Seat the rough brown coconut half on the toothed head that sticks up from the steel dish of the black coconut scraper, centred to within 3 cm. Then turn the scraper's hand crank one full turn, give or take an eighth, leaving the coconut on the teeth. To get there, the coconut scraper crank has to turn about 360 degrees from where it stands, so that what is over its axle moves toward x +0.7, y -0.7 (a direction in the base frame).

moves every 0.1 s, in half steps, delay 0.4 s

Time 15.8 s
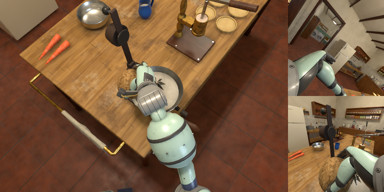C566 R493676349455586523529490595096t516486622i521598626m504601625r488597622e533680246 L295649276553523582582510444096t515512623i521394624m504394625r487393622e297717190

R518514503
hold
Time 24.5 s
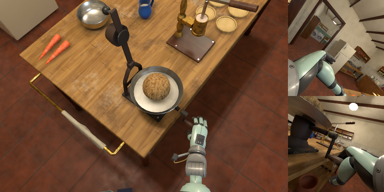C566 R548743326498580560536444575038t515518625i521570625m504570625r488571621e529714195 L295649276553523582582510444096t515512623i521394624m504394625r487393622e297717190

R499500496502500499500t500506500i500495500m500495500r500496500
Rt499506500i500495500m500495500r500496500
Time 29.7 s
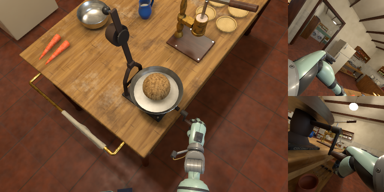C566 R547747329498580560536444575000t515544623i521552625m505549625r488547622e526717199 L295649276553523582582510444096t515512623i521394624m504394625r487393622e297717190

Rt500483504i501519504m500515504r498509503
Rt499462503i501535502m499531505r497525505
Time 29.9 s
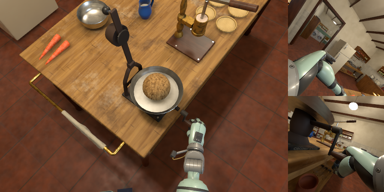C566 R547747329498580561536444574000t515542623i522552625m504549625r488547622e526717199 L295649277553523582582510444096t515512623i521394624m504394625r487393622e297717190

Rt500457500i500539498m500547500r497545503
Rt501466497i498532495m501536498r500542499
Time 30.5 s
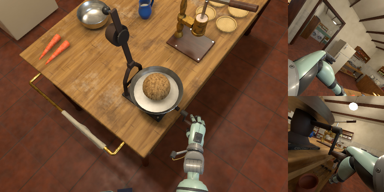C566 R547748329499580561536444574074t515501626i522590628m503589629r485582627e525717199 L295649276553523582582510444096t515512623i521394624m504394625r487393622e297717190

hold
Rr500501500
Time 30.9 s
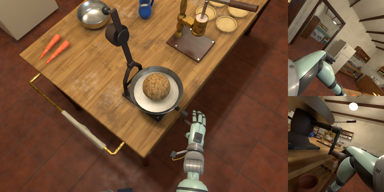C566 R547748329499580561536444574096t515488623i521605625m504606626r488606622e525717199 L295649276553523582582510444096t515512623i521394624m504394625r487393622e297717190

R508462463
R512444449
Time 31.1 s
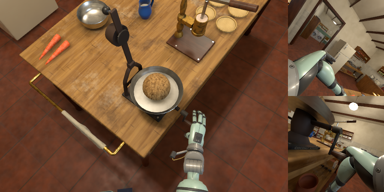C566 R547748329499580560536444575096t515488623i521605624m504606625r488607621e526717199 L295649276553523582582510444096t515512623i521394624m504394625r487393622e297717190

R515434440
R517430434
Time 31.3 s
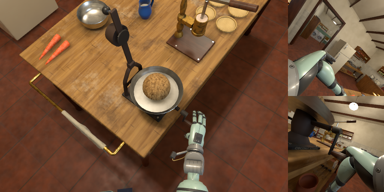C566 R548746327499580560536444575096t515488623i521605624m504606625r488607621e526717197 L295649277553523582582510444096t515512623i521394624m504394625r487393622e297717190

R519432433
R523434434
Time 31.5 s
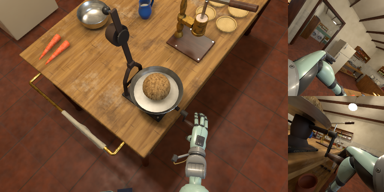C566 R549741322499580561536444574096t515488623i521605624m504606625r488607621e528715191 L295649276553523582582510444096t515512623i521394624m504394625r487393622e297717190

R524438438
R521448448
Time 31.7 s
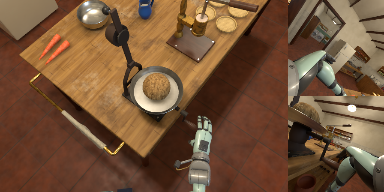C566 R550733315499579561536444574096t515488623i521605624m504606625r488607621e531711184 L295649276553523582582510444096t515512623i521394624m504394625r487393622e297717190

R515462461
R508480477
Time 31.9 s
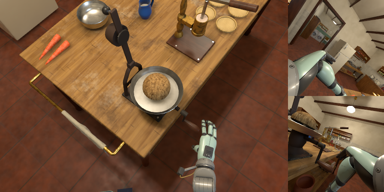C566 R553726308499579561536444574096t515488623i521605624m504606625r488607621e534706177 L295649276553523582582510444096t515512623i521394624m504394625r487393622e297717190

R504494493
hold
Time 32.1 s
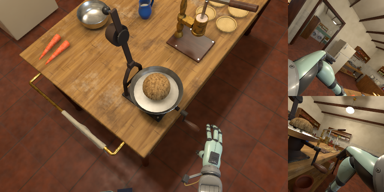C566 R555720303499579561536444574096t515488623i521605624m504606625r488607621e536701171 L295649276553523582582510444096t515512623i521394624m504394625r487393622e297717190

hold
hold
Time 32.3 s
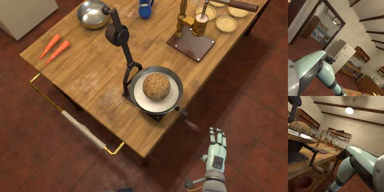C566 R556718300499579561536444574096t515488623i521605624m504606625r488607621e536699169 L295649276553523582582510444096t515512623i521394624m504394625r487393622e297717190

hold
hold
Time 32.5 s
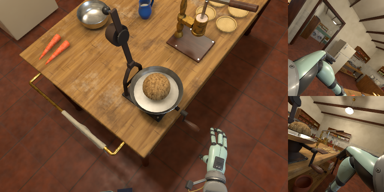C566 R556718300499579561536444574096t515488623i521605624m504606625r488607621e536699169 L295649276553523582582510444096t515512623i521394624m504394625r487393622e297717190

hold
hold
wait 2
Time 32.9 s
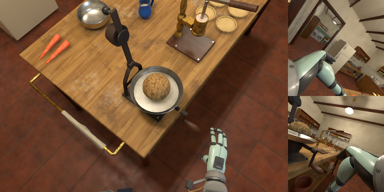C566 R556718300499579561536444574096t515488623i521605624m504606625r488607621e536699169 L295649276553523582582510444096t515512623i521394624m504394625r487393622e297717190

hold
hold
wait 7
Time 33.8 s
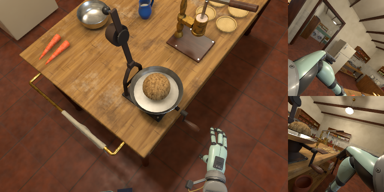C566 R556718300499579561536444574096t515488623i521605624m504606625r488607621e536699169 L295649276553523582582510444096t515512623i521394624m504394625r487393622e297717190

hold
hold
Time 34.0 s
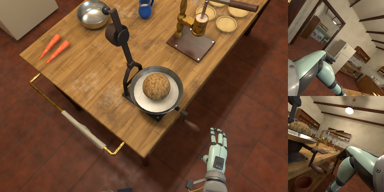C566 R556718300499579561536444574096t515488623i521605624m504606625r488607621e536699169 L295649276553523582582510444096t515512623i521394624m504394625r487393622e297717190

hold
hold
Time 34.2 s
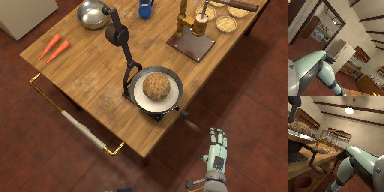C566 R556718300499579561536444574096t515488623i521605624m504606625r488607621e536699169 L295649276553523582582510444096t515512623i521394624m504394625r487393622e297717190

hold
hold
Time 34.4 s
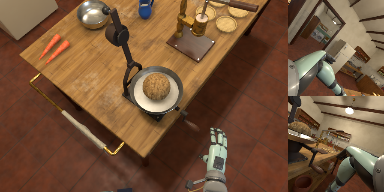C566 R556718300499579561536444574096t515488623i521605624m504606625r488607621e536699169 L295649276553523582582510444096t515512623i521394624m504394625r487393622e297717190

hold
hold
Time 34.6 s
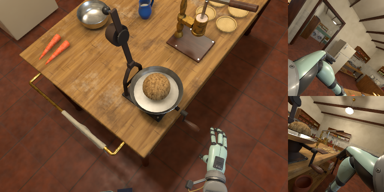C566 R556718300499579561536444574096t515488623i521605624m504606625r488607621e536699169 L295649276553523582582510444096t515512623i521394624m504394625r487393622e297717190

done
